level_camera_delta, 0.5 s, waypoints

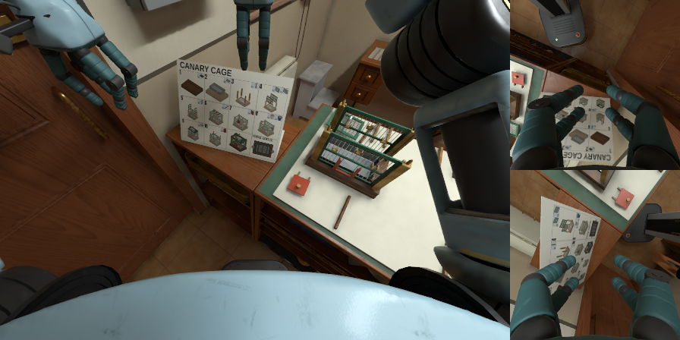R -2 169 396, -1 100 2, -3 2 -100, 50, tips 18 -34 131, 19 33 131, -19 33 131, -19 -32 131. L -257 187 282, 0 100 0, -98 0 20, 31, tips 19 23 131, 19 -23 131, -19 -23 131, -19 24 131. Base. Head 0 57. Camera 538, 0 84 54, 100 0 0

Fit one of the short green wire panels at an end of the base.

R668527595522525510503t500499500i500502500m500502500r500498500 L501500501500500500501i500500500m500500500r500500500 B500500500
